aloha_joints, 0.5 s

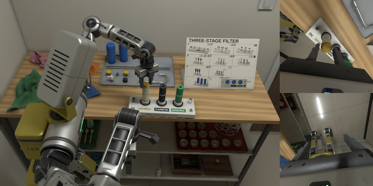R joints 132 44 -94 117 -52 98 -105, 309 -144 1112, 0 0 -100, 0 -100 0, 110. L joints -14 125 14 111 -58 77 149, 371 356 1019, 0 0 -100, 84 55 0, 44. Torso joints 364. Base. Camera 343 -675 1938, 0 72 -69, 100 1 1
[-0.236, 2.184, 0.249, 1.935, -1.019, 1.344, 2.603, 0.40, 2.299, 0.764, -1.644, 2.048, -0.902, 1.710, -1.829, 1.00, 0.364, 0.000, 0.000, 0.000]

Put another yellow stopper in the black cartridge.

[-0.095, 2.128, 0.170, 1.903, -1.031, 1.447, 2.544, 0.40, 2.300, 0.763, -1.643, 2.048, -0.902, 1.709, -1.828, 1.00, 0.364, 0.000, 0.000, 0.000]
